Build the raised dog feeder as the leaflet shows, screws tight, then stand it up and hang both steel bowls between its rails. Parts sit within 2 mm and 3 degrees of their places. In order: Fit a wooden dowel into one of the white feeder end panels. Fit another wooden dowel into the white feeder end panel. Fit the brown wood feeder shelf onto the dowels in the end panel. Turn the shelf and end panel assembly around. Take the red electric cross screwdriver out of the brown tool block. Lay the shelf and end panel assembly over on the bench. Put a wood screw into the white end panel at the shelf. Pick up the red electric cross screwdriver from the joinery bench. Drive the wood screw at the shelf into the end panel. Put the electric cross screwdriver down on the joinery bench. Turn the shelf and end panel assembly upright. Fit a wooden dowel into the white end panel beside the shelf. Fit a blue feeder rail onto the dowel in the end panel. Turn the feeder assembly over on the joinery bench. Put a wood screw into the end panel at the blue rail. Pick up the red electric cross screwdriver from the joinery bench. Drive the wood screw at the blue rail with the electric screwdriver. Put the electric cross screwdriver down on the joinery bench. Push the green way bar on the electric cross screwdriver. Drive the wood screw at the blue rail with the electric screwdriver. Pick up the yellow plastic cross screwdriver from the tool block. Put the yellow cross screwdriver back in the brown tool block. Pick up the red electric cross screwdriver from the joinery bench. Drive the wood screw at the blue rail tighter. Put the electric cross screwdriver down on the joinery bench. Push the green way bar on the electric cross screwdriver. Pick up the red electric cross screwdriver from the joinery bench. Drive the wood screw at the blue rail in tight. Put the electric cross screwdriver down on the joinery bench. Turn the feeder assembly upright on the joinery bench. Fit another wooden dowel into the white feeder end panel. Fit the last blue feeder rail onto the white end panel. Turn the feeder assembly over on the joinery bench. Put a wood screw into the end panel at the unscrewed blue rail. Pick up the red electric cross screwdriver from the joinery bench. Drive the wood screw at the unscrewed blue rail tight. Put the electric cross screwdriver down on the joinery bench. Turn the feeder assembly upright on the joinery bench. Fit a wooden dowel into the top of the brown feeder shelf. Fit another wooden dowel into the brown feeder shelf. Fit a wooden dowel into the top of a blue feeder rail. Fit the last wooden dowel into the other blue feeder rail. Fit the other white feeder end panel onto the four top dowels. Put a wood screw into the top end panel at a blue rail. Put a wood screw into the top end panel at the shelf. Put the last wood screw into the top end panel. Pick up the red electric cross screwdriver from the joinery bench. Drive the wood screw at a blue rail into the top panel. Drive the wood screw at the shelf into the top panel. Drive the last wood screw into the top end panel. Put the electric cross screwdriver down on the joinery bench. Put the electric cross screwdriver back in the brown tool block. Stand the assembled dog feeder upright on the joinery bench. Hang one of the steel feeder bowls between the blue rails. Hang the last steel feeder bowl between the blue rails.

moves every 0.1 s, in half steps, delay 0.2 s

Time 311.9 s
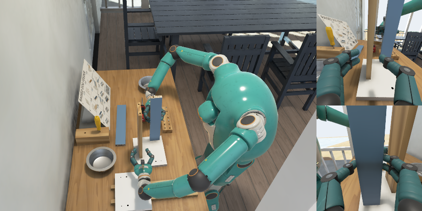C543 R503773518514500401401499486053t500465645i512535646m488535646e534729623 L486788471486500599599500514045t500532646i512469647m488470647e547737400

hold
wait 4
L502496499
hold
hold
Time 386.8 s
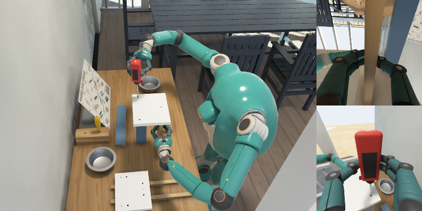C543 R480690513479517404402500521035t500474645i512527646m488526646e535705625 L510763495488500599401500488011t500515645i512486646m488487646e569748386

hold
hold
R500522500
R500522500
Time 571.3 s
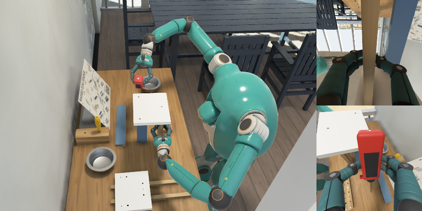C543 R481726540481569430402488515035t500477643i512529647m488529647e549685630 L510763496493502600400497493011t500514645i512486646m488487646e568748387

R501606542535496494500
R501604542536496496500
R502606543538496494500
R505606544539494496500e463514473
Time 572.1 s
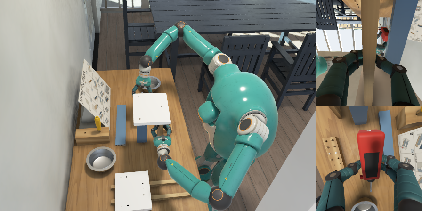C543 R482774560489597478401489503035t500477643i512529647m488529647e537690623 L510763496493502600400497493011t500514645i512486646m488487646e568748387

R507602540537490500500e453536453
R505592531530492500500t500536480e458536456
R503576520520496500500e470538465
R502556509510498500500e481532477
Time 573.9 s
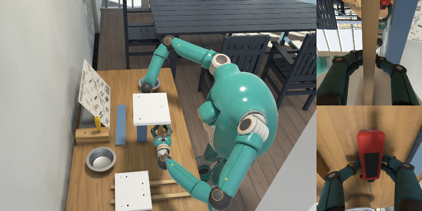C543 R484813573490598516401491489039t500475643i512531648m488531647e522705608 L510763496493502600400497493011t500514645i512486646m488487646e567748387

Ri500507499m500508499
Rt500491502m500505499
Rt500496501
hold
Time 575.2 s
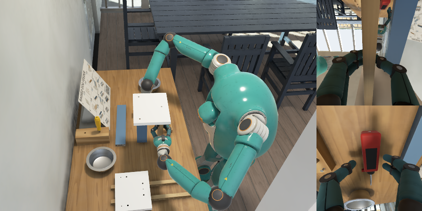C543 R485804572490598516401491489062t500460645i512540647m488539646e524700610 L510763496493502600400497493011t500514645i512486646m488487646e567748387

R500494500
hold
hold
hold
hold
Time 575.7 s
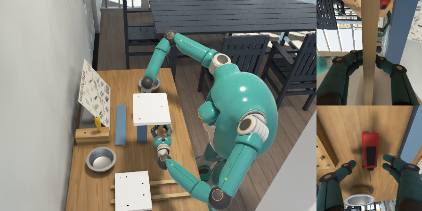C543 R485801571490598516401492489062t500460645i512540647m488539646e525698610 L510763496493502600400497493011t500514645i512486646m488487646e567748387

hold
R502498499
hold
R500498500
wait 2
R498500494499508498500t500491500i500508500m500508500
R494500485498518494500m500509500
R487498472496530488500i500507500
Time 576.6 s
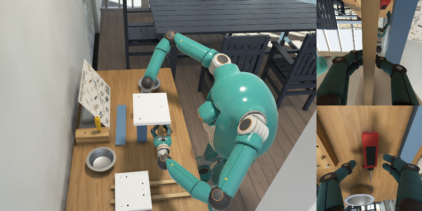C543 R485801571491598516401492491065t500458645i512541647m488541646e524698610 L510763496493502600400497493011t500514645i512486646m488487646e567748387

R481498464494542485500
R479498458491548482500
R481500457491550482500e476522458
R481500457491552482500e478524457
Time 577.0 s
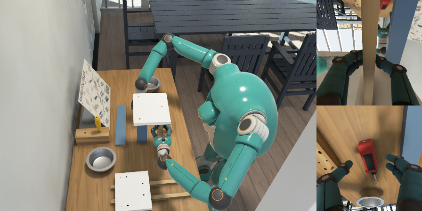C543 R482801564503599514401501515079t500451645i512547647m488548646e521700605 L510763496493502600400497493011t500514645i512486646m488487646e567748387

R480498455493552480500
R480500455493552480500
R479500458491552482500
R479500458491552482500
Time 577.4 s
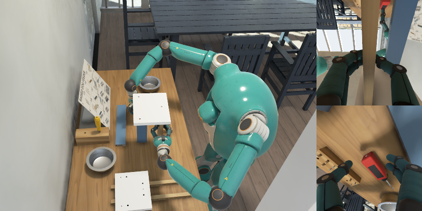C543 R478800553524597501418519554079t500451645i512548647m488548646e515708594 L510763496493502600400497493011t500514645i512486646m488487646e568748387

R479500458491550482500
R481500457493550480500
R481500457493552480500
R483500460493550480500
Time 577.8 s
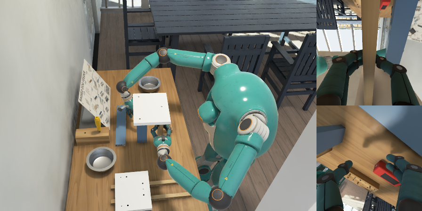C543 R474800545534593486444532577079t500451645i512548647m488548646e513714589 L510763496493502600400497493011t500514645i512486646m488487646e568748387

R490500465492550479500
R497496472489548475500
R506496481486546471500
R511496487485544469500
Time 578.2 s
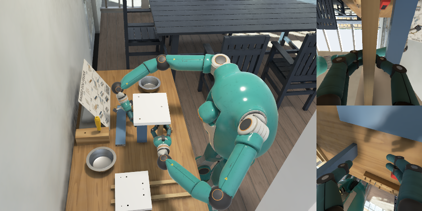C543 R471800535541584464487544589079t500451645i512548647m488548646e513723582 L510763496493502600400497493011t500514645i512486646m488487646e567748387

R515496489484542467500
R516494491485542466500
R516496491485542466500
R517496490484542467500e515514544
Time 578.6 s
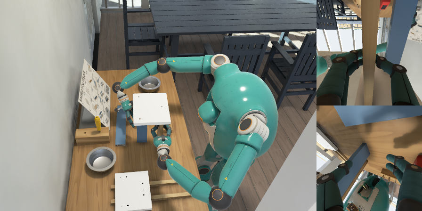C543 R474798533544570444522552583079t500451645i512548647m488548646e514728585 L510763496493502600400497493011t500514645i512486646m488487646e568748387

R516494491484542467500
R515486494484540465500
R515478497483536463500
R514466499480534460500
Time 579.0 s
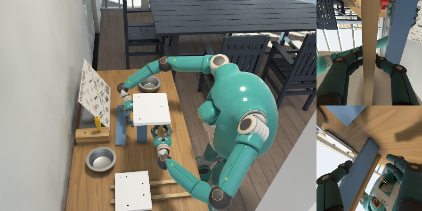C543 R477796530538550422562548561079t500451645i512548647m488548646e518732596 L510763496493502600400497493011t500514645i512486646m488487646e568748387

R514458502479532458500
R514454502479530458500
R515454504478528459500
R515454504478528459500
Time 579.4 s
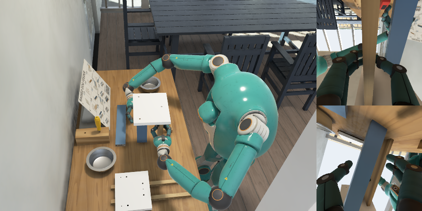C543 R479789530531530410585534540079t500451645i512548647m488548646e522734604 L510763496493502600400497493011t500514645i512486646m488487646e568748387

R514456502479526461500
R511462502484522467500
R508470501487518475500
R508480501490512483500e514492519
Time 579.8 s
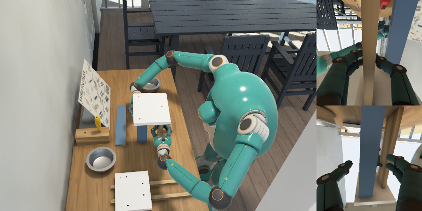C543 R482777530515506401598509516079t500451645i512548647m488548646e530734617 L510763496493502600400497493011t500514645i512486646m488487646e568748387

R506488501495508489500
R502494499
R500498500499500498500
hold
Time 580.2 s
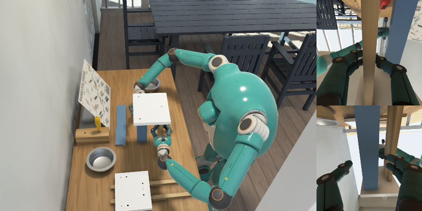C543 R483774530509501400600500509079t500451645i512548647m488548646e532732620 L510763496493502600400497493011t500514645i512486646m488487646e568748387

hold
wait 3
R502500493
R504500482498500501500
R505498466
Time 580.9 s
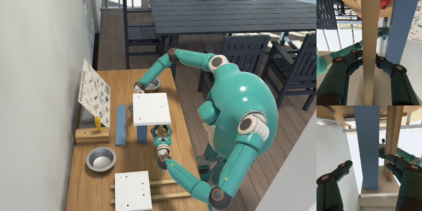C543 R483774530509500400600500509079t500451645i512548647m488548646e532733620 L510763496493502600400497493011t500514645i512486646m488487646e568748387

R506500454497502500500
R504498452
R505500456
R503498470
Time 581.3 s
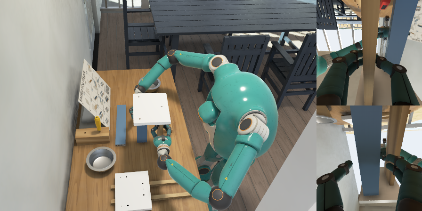C543 R484774522509499400600500509079t500451645i512548647m488548646e531734618 L510763496493502600400497493011t500514645i512486646m488487646e568748387

R501500484
R501500494
hold
hold
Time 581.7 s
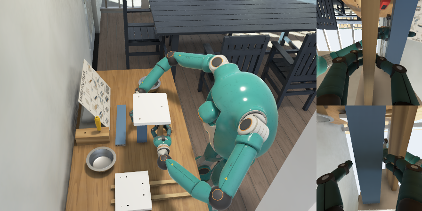C543 R484774517509499400600500509079t500451645i512548647m488548646e530736616 L510763496493502600400497493011t500514645i512486646m488487646e568748387

hold
Rt500506500i500495500m500495500
hold
Ri500495500m500495500
Rt500504500i500495500m500495500
Rt500504500i500495500m500495500
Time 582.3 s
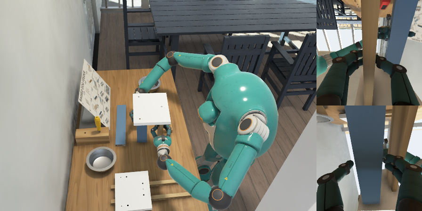C543 R485774517509499400600500509071t500456645i512544647m488544646e530736615 L510763496493502600400497493011t500514645i512486646m488487646e568748387

Rt500504500i500495500m500495500
Rt500505500i500495500m500495500
Rt500505500i500495500m500495500
Rt500500501i500495500m500495500
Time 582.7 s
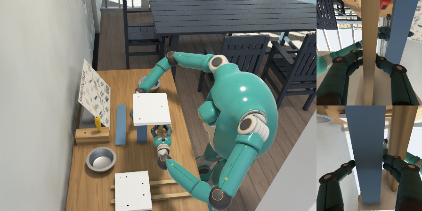C543 R485774517509499400600500509062t500460645i512539647m488540646e530736615 L510763496493502600400497493011t500514645i512486646m488487646e568748387

Rt500499500i500499500m500495500
Rt500508498i500495499m500495499
Rt500526494i500483497m500484497
Rt500539486i500472492m500473492
Rt500541484i500468491m500469491
Rt500541483i500467490m500467490
